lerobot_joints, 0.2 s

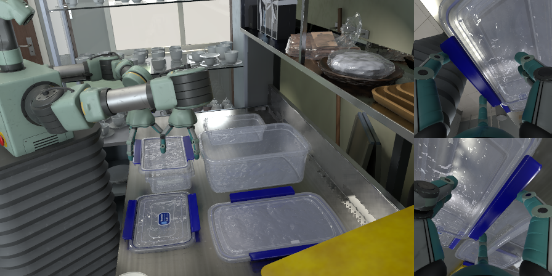R joints 109 56 -114 121 -111 94 -111, 406 -279 103, -5 1 -100, 81 -58 -5, 124, tips 0 -70 147, 61 35 147, -61 35 147. L joints 89 -15 -88 95 -124 112 37, 307 -176 109, -7 2 -100, 81 -59 -7, 124, tips 0 70 146, 61 -35 146, -60 -35 146. Torso joints 365. Base. Camera -263 -1118 645, 61 66 -43, 71 -70 -5
{"right_j1.pos": 108.5, "right_j2.pos": 55.9, "right_j3.pos": -114.1, "right_j4.pos": 120.6, "right_j5.pos": -110.8, "right_j6.pos": 93.7, "right_j7.pos": -110.9, "right_grip.pos": 87, "right_thumb_x.pos": 0.0, "right_thumb_y.pos": -70.1, "right_thumb_z.pos": 146.6, "right_index_x.pos": 60.7, "right_index_y.pos": 35.0, "right_index_z.pos": 146.5, "right_middle_x.pos": -60.9, "right_middle_y.pos": 34.9, "right_middle_z.pos": 146.7, "left_j1.pos": 89.3, "left_j2.pos": -15.0, "left_j3.pos": -88.0, "left_j4.pos": 95.1, "left_j5.pos": -123.5, "left_j6.pos": 112.5, "left_j7.pos": 37.4, "left_grip.pos": 87, "left_thumb_x.pos": 0.0, "left_thumb_y.pos": 70.2, "left_thumb_z.pos": 146.2, "left_index_x.pos": 61.2, "left_index_y.pos": -35.2, "left_index_z.pos": 146.4, "left_middle_x.pos": -60.3, "left_middle_y.pos": -34.8, "left_middle_z.pos": 146.3, "t1.pos": 364.8, "forward.pos": 0.0, "left.pos": 0.0, "turn_left.pos": 0.0}

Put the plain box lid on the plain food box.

{"right_j1.pos": 108.1, "right_j2.pos": 55.9, "right_j3.pos": -114.7, "right_j4.pos": 118.4, "right_j5.pos": -110.5, "right_j6.pos": 93.4, "right_j7.pos": -113.4, "right_grip.pos": 77, "right_thumb_x.pos": 0.0, "right_thumb_y.pos": -69.6, "right_thumb_z.pos": 146.1, "right_index_x.pos": 60.8, "right_index_y.pos": 27.2, "right_index_z.pos": 147.4, "right_middle_x.pos": -60.8, "right_middle_y.pos": 29.5, "right_middle_z.pos": 146.4, "left_j1.pos": 89.3, "left_j2.pos": -15.6, "left_j3.pos": -88.5, "left_j4.pos": 91.9, "left_j5.pos": -123.9, "left_j6.pos": 111.4, "left_j7.pos": 35.9, "left_grip.pos": 77, "left_thumb_x.pos": 0.0, "left_thumb_y.pos": 70.1, "left_thumb_z.pos": 146.2, "left_index_x.pos": 60.5, "left_index_y.pos": -29.1, "left_index_z.pos": 146.6, "left_middle_x.pos": -60.2, "left_middle_y.pos": -27.4, "left_middle_z.pos": 147.1, "t1.pos": 364.8, "forward.pos": 0.0, "left.pos": 0.1, "turn_left.pos": 0.0}
